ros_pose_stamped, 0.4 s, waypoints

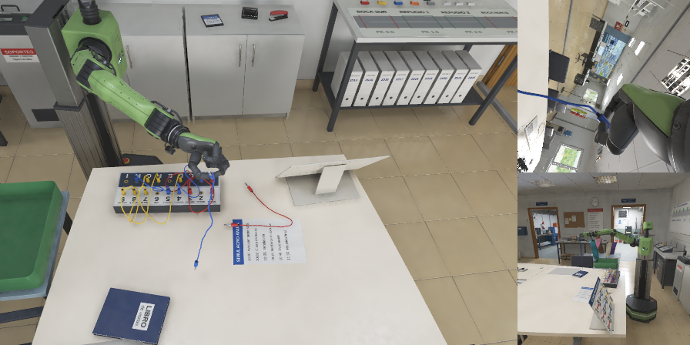R 609 -758 613, 30 -94 -15, 95 28 13, 2, tips 19 35 106, 18 58 108, 6 45 63, -10 44 56. Base. Camera 687 -1338 1358, 4 63 -77, 100 4 8
pose: {position: {x: 0.6090, y: -0.7583, z: 0.6129}, orientation: {x: 0.487, y: 0.581, z: -0.348, w: 0.552}}
gripper: {position: 0.0020}
thumb: {thumb_x: 0.0192, thumb_y: 0.0346, thumb_z: 0.1062}
index: {index_x: 0.0184, index_y: 0.0578, index_z: 0.1075}
middle: {middle_x: 0.0065, middle_y: 0.0453, middle_z: 0.0631}
ring: {ring_x: -0.0099, ring_y: 0.0436, ring_z: 0.0557}
base: {forward: 0.0000, left: 0.0000, turn_left: 0.000}

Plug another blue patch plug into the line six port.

pose: {position: {x: 0.6224, y: -0.7720, z: 0.5978}, orientation: {x: 0.451, y: 0.588, z: -0.409, w: 0.533}}
gripper: {position: 0.0000}
thumb: {thumb_x: 0.0182, thumb_y: 0.0386, thumb_z: 0.1042}
index: {index_x: 0.0194, index_y: 0.0529, index_z: 0.1045}
middle: {middle_x: 0.0065, middle_y: 0.0453, middle_z: 0.0630}
ring: {ring_x: -0.0099, ring_y: 0.0431, ring_z: 0.0561}
base: {forward: -0.0007, left: 0.0000, turn_left: 0.001}
